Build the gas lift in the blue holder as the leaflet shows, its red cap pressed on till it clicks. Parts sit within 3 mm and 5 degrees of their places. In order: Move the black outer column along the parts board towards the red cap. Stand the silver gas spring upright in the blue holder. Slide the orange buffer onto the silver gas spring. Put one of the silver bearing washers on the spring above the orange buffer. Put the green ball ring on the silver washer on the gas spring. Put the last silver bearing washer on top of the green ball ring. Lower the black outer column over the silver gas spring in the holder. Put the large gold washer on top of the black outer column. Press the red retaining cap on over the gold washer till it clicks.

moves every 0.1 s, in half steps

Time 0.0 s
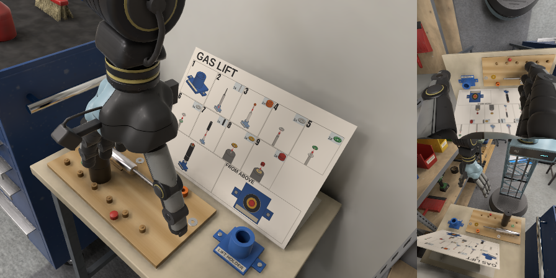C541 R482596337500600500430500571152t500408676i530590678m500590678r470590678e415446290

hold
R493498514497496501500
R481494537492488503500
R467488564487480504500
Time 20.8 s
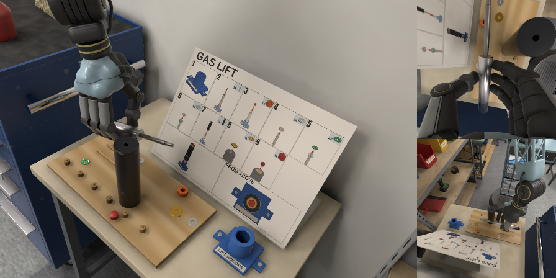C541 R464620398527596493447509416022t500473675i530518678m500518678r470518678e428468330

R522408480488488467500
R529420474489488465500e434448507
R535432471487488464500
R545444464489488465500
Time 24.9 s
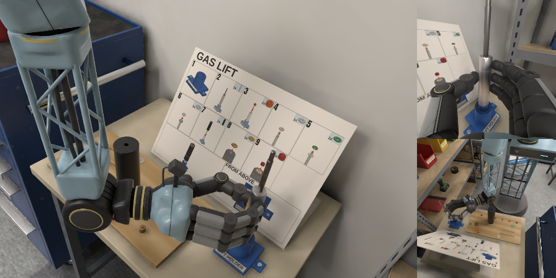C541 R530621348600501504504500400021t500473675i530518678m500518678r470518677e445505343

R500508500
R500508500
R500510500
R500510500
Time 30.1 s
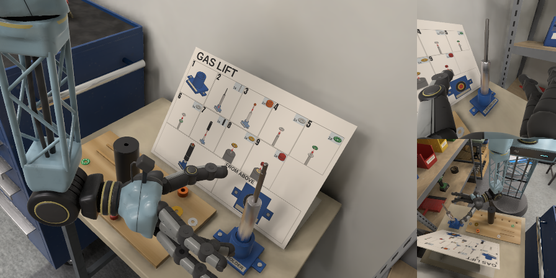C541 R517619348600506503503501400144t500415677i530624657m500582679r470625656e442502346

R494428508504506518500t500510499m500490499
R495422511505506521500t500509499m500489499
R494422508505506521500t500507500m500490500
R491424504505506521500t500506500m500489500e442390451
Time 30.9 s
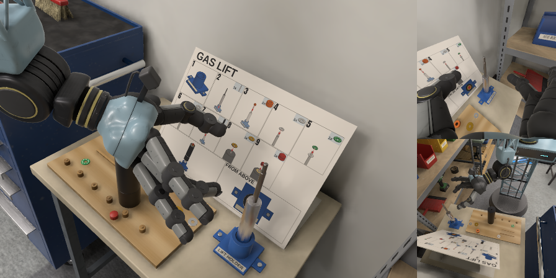C541 R508590348593537495491509401099t500433676i530624656m500555678r470625657e416457330

R441468475507508526500t500509500m500489499
R437482470505508525500t500509500m500489493
R438492473505508525500t500510500m500488488
R449496485505508525500t500510500m500489485
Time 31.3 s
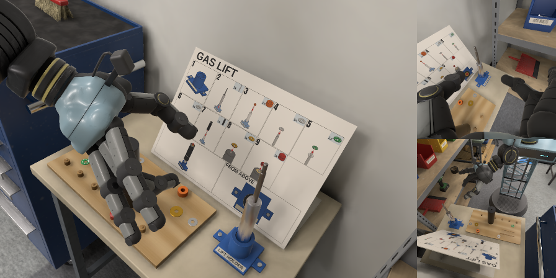C541 R496587343585552493485511402078t500441676i530624656m500542672r470625657e402444321

R462498501505508525500t500510500m500490488
R479500523505508525500t500509497m500490493
R495498540505508525500t500510492m500490497
R509498554505508525500t500511487m500494499
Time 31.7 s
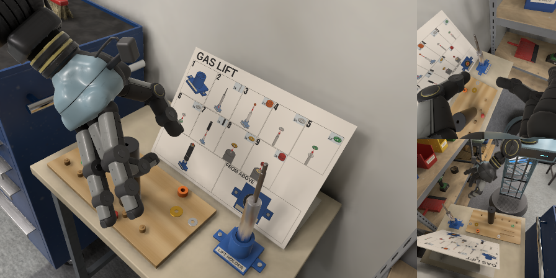C541 R491586348572568490475512404050t500455671i530624656m500528660r470625657e395440319

R518498563506506523500t500511485m500496500e507506504
R527500567507506521500t500510488e533514492
R531504567506506523500t500509493e550522485
R531514567506506523500t500507498e558528491
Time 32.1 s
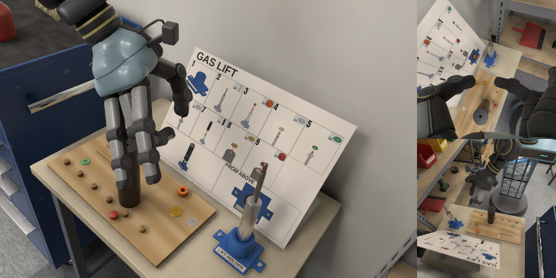C541 R496587363559580490469511406035t500467657i530624656m500525660r470625657e400442318

R527524565508506524500t500506500
R524536559507506526500t500496504i500500501m500496499r500499501
R521546547507508526500t500503501m500499500r500499500
R517558538508508524500i500500501r500499500
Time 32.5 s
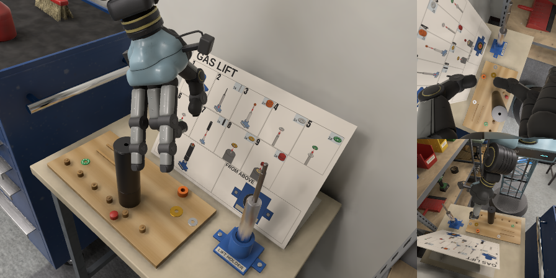C541 R501596375542590491461509408031t500469659i530625656m500524660r470623658e415452318

R511566530508506524500r500501499
R507572521508506524500m500501500
R504574513507506521500i500501499
R502576510507506521500e579570468
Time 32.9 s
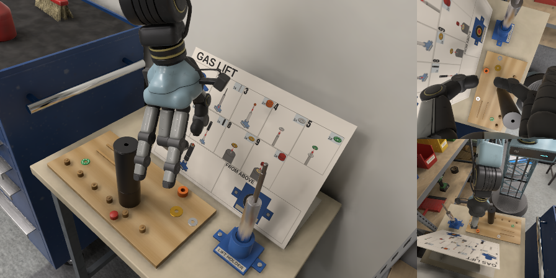C541 R501612379526596493455506411029t500472658i530623658m500524660r470625656e430465317

R498576508507506521500e586582449
R502578501505506521500e580584453
R500578504506506519500e573588454
R498576508506506519500e565590461
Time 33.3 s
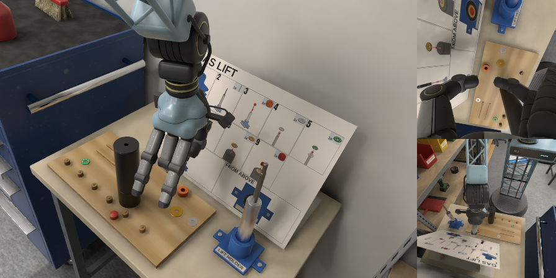C541 R501627381512599496451503413029t500472658i530623658m500525660r470625656e448483308

R501578503508506520500e557590466
R501568503505504516500e548584468
R499556502504502509500e534566477
R499540502503500504500e518540491
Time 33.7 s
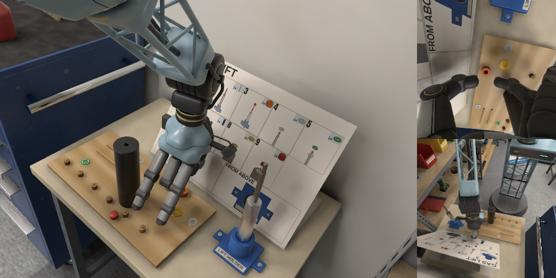C541 R501643381500600500448500415029t500472658i530623658m500525660r470625656e458501302

R500524500e509520500
R498514499
R500508500
hold
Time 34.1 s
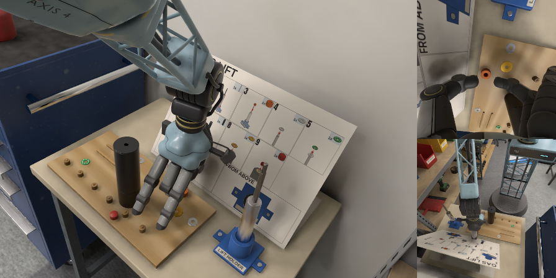C541 R501646381500600500448500415029t500472658i530623658m500525660r470625656e459504302

hold
hold
R496520500500502500500
R495536502
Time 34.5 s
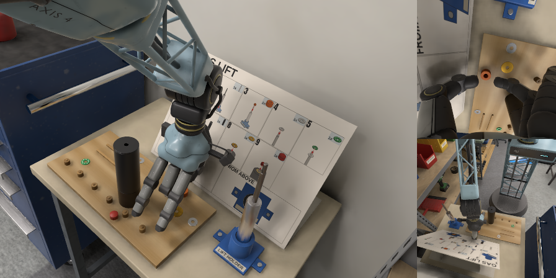C541 R500649381500600500447500415029t500472658i530623658m500525660r470625656e459505303

R495534502
R497516501
hold
hold
R500500500t500502500m500499500
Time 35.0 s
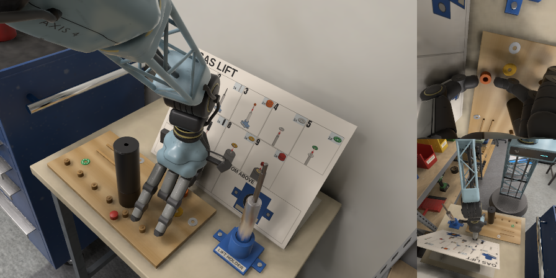C541 R500652382500600500447500415029t500472658i530623658m500525660r470625656e460507304

Rt500505500m500495500
hold
Rt500504500
Rt500503500m500495500
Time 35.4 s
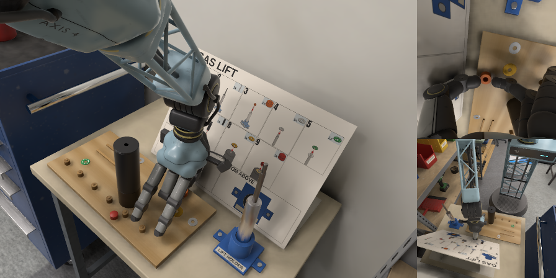C541 R500652382500600500447500415020t500477658i530623658m500520660r470625656e460507304

Rt500503500m500495500
Rt500503499
Rt500500499i500501499m500499500
Rt500501498i500499500m500496498r500497503
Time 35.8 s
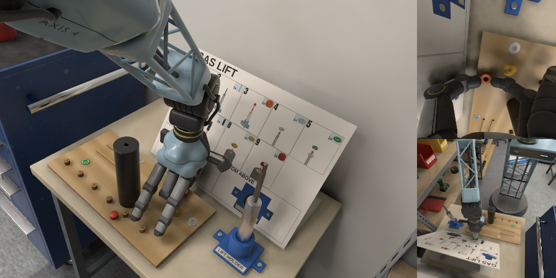C541 R500652382500600500447500415017t500478659i530623658m500518660r470625656e460507304

Rt500502498i500497503m500495497r500493506
Rt500504498i500496503m500494497r500493506
Ri500496503r500493506
Rt500505498i500495504m500493497r500492506
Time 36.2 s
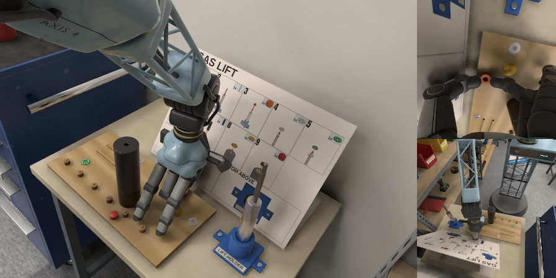C541 R500652382500600500447500415017t500478658i530617663m500517660r470618663e460507304

Ri500492506r500492506
Ri500492506m500492497r500493505
Ri500493505r500492505
Ri500495503r500493504
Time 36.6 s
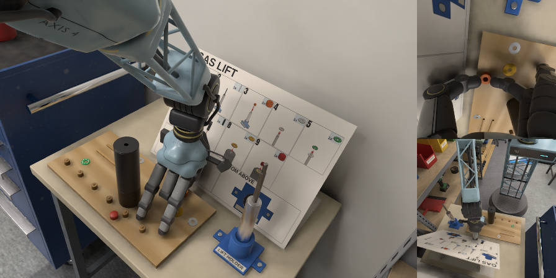C541 R500652382500600500447500415016t500478658i530609670m500517660r470608670e460507304

R500502500m500492496r500494504
Ri500497502r500494503
Ri500495503r500494503
Rr500496502
Ri500498501r500495503
Ri500498501r500494503
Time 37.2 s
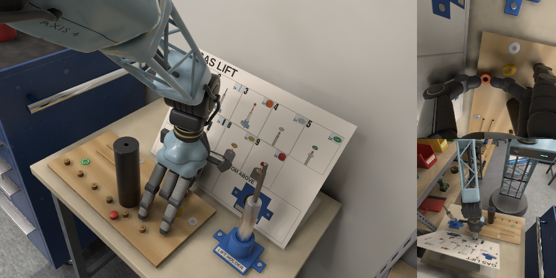C541 R500652381500600499447499415016t500478658i530605672m500517660r470603673e460508304

R500490500t500506497i500498501m500491495r500495502
R503466499503504499500t500507497i500497502m500490495r500496502
R509442491503514499500i500497501r500496502
R519432480502526501500r500496502
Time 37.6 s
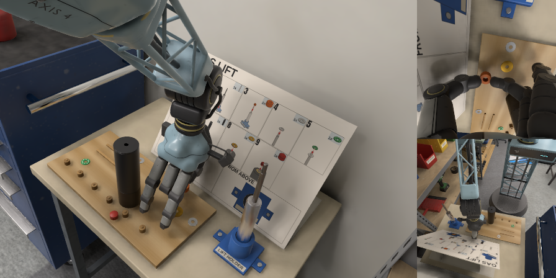C541 R501646381500600500443500418016t500478658i530602674m500517660r470598675e459503302

R526434475504536502500r500497501
R527438473504538502500i500497501
R527438473504538502500i500495502r500499500
R527440473504538502500
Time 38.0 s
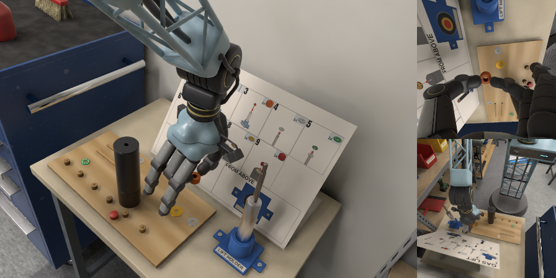C541 R506632375500600503423502437016t500478658i530598675m500517660r470595676e455493296

R527440473504538502500
R528440472504538502500
R527440473502538501500
R525440472502538501500
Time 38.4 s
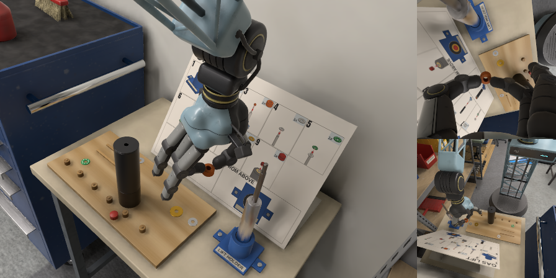C541 R512619369500600506408503462016t500478658i530596676m500517660r470594676e451485292

R527438473504536502500
R527440473504536502500
R527442473504538502500
R525442472504538502500
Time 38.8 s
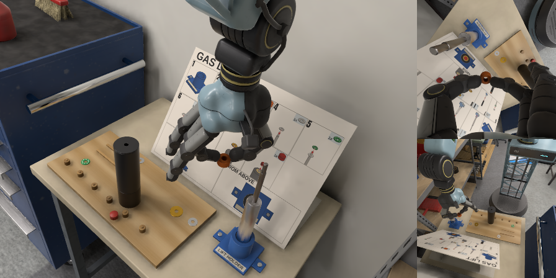C541 R518605364501600508401502489016t500478658i530596676m500517660r470594676e447477288

R526438471504538502500e482474482
R527440473502538501500e482476486
R527442473502538501500e482476491
R527442473504538502500e481474493
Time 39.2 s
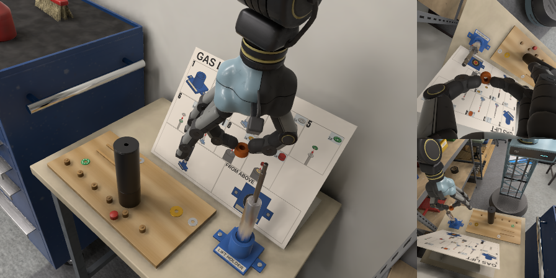C541 R524592358503599510402501519016t500478658i530596676m500517660r470594676e442471285

R528446472504534502500
R523460476502526501500
R521476481502520501500
R518490487500512500500
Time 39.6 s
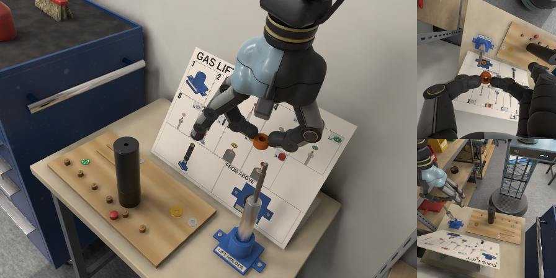C541 R529583352505599511408500539016t500478658i530596676m500517660r470594676e439468283

R514500489500506500500
R509504496
hold
hold
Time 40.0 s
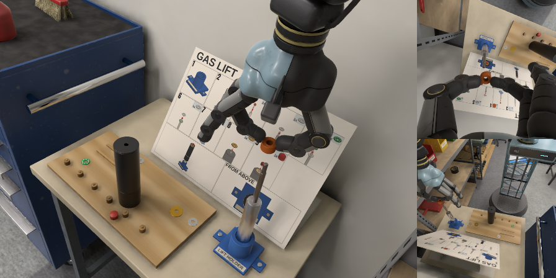C541 R531583351505599511409500542016t500478658i530596676m500517660r470594676e440469283

hold
hold
R500500500
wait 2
R501502498
R500506496
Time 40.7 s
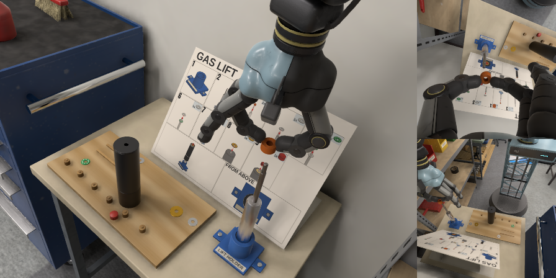C541 R531584351505599511409500542016t500478658i530596676m500517660r470594676e440469283

R499508493
R499508493
R501508494
R501508494
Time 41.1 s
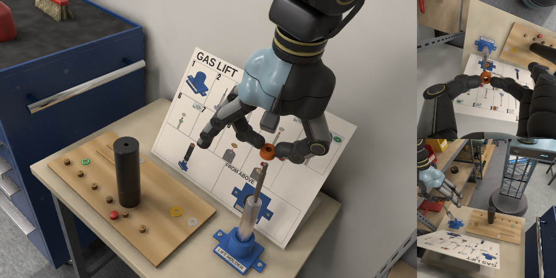C541 R531586349505599511409500542016t500478658i530596676m500517660r470594676e441469282

R499508493
R499508493
R499510493
R499510493
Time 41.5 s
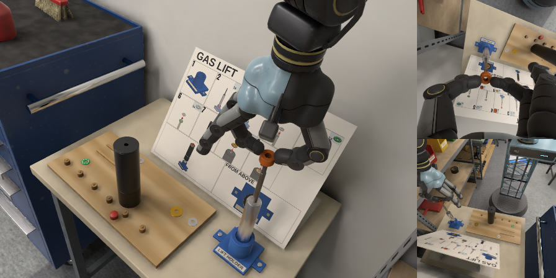C541 R531588348505599511409500542016t500478658i530596676m500517660r470594676e441470282

R500508496
R502506501
R502506505
R502506505
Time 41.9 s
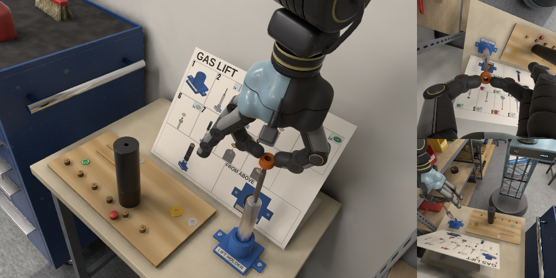C541 R531589348505599511409500542016t500478658i530596676m500517660r470594676e442471282

R501506503
R501506503
R501506503497500501500
R501504503495500502500
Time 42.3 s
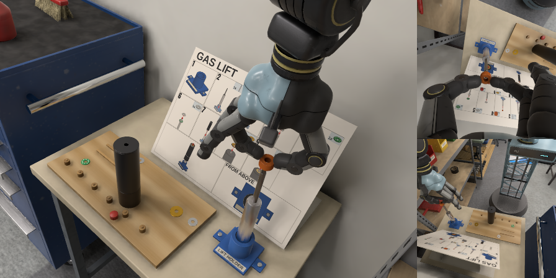C541 R532590348505599510409500542016t500478658i530596676m500517660r470594676e442472283

R500504500492500503500
R500506500488500505500
R499508502487500507500
R501510503488500505500
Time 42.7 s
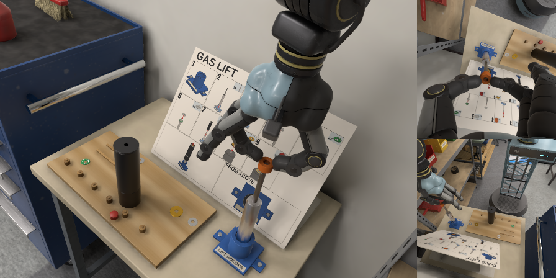C541 R532592349501600503409500542016t500478658i530596676m500517660r470594676e444474288

R500508500
hold
hold
hold
R499506502
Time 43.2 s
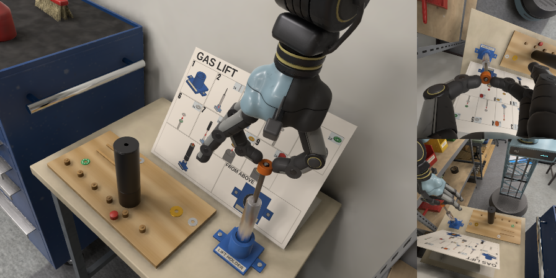C541 R532593348500600500409500542016t500478658i530596676m500517660r470594676e445475289

R500514500
R500524500
R500532500
R500546500
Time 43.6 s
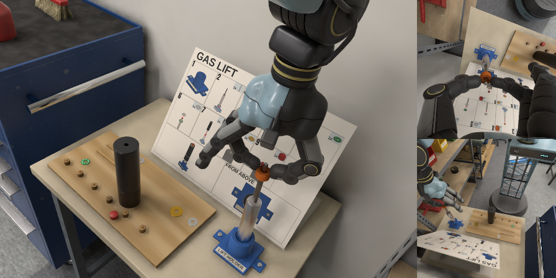C541 R532598349500600500409500542016t500478658i530596676m500517660r470594676e446477290

R500558500
R498560499
R498550499
R498536499
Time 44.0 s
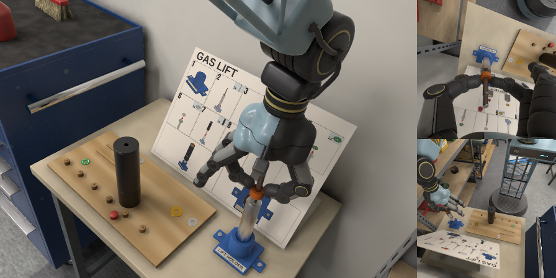C541 R532610348500600500409500542016t500478658i530596676m500517660r470594676e450483291

R500522500
R500508500
R500502500
hold
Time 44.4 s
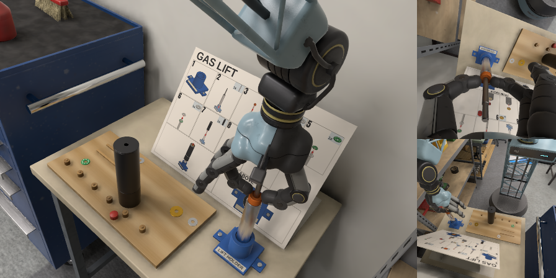C541 R532613349500600500409500542016t500478658i530596676m500517660r470594676e451484291

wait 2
R498500499t500504498m500495497
R498502499t500500499m500499500
R500502500t500499500m500501500
hold
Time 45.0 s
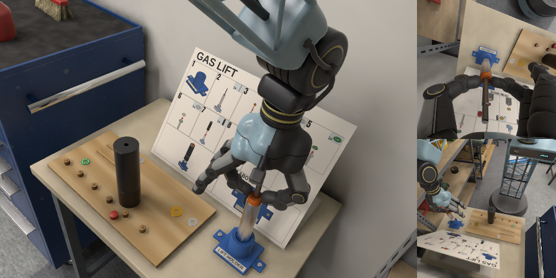C541 R532613348500600500409500542016t500478658i530596676m500517660r470594676e451484291

Rt500498500m500502500
Rt500498500m500502500
Rt500495500i500507497m500506500r500507497
Ri500516491m500506500r500518490
Rt500497500i500517490r500520489
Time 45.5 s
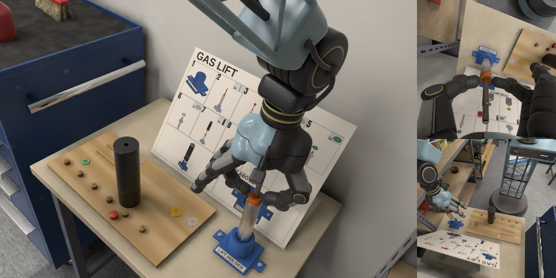C541 R532613349500600500409500542025t500474658i530602673m500522660r470601673e451484291

Ri500516489m500503500r500519488
R501498503i500514490r500514489
R510494521i500510492r500509492
R516486544t500503500i500508494m500498500r500506494
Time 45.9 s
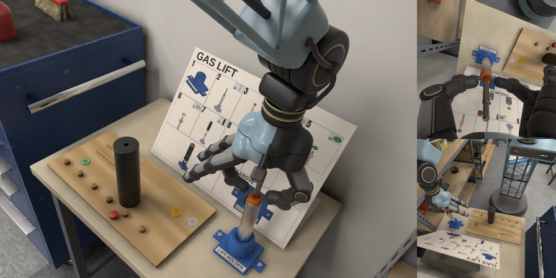C541 R533613350500600500409500542029t500472658i530620660m500525660r470621660e451485292

R503474564500502500500t500503499i500504497m500497499r500503497
R483464574498504499500t500507497i500497502m500491496r500497503
R452480572498504499500t500500499i500500499m500499500r500501499
R429510565500506500500t500503499i500499501m500494498r500498502
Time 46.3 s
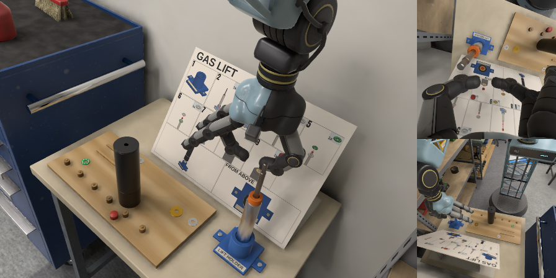C541 R529607365500600500410500544019t500477656i530621660m500519658r470622659e449484302

R419534558500506500500t500498501i500504497m500503502r500503498e484484528
R420540556500506500500t500500501e487492529
R423546555502506501500t500499501e488496537
R426550554502506501500e490500542
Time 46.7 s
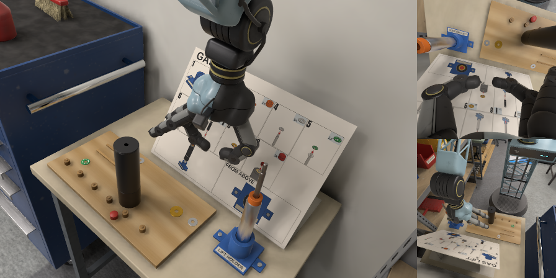C541 R512616377500600500412500548022t500476657i530625657m500522660r470625657e446481309

R426550554500504500500
R425550552499504502500
R425552552499506502500
R426552552502506501500
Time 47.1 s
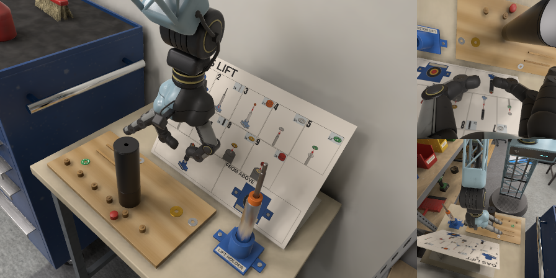C541 R496627389500600499414500552023t500476658i530625657m500522660r470625657e444482320

R426550554502506501500
R425550552500504500500
R426550552500504500500
R429550552500506500500
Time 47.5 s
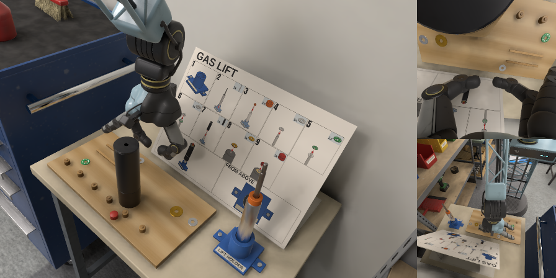C541 R480639401500600500417500555023t500476658i530625657m500522660r470625657e440485332

R443548541
R460544527500502500500
R480534512
R494526504
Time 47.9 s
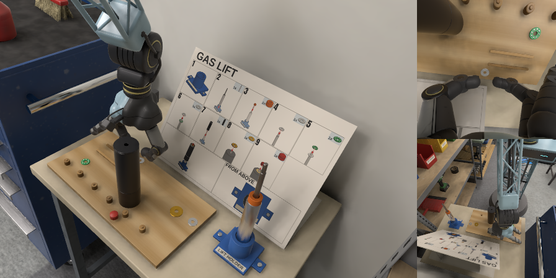C541 R470648407500600499418500557023t500476658i530625657m500522660r470625657e438490342

R501516498
R501508498
hold
hold
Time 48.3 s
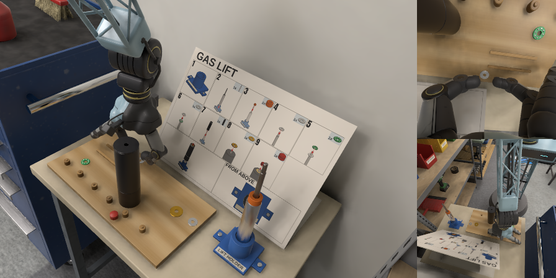C541 R470650407500600500418500557023t500476658i530625657m500522660r470625657e439492342

hold
R503512499
R504526500
R503526499
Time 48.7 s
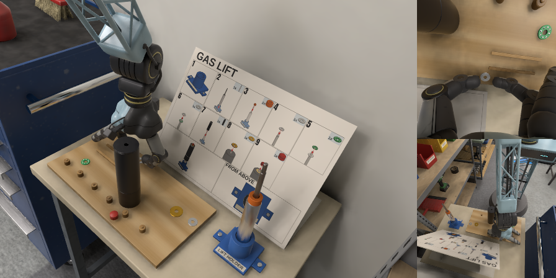C541 R471654407500600500418500557023t500476658i530625657m500522660r470625657e440494343

R500516500
R500506500
hold
Rt500502500m500499500
Rt500505501m500496501
hold
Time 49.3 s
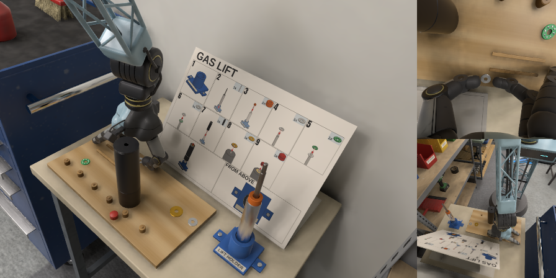C541 R471655407500600500418500557022t500477657i530625657m500522660r470625657e440495343

Rm500495500
Rt500504500m500495500
Rm500495500
Rt500503500m500495500
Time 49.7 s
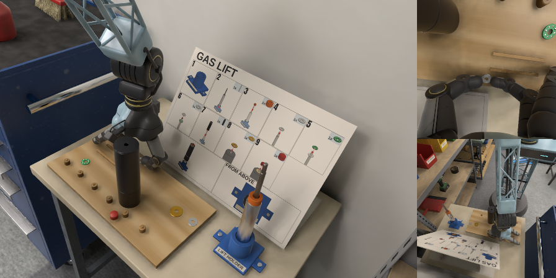C541 R471655407500600500418500557014t500480658i530625657m500517660r470625657e440495343

Rt500499499m500498499
Rt500501498i500497503m500496497r500497503
Ri500492506m500496497r500492506
Rt500503499i500491508m500495498r500492507
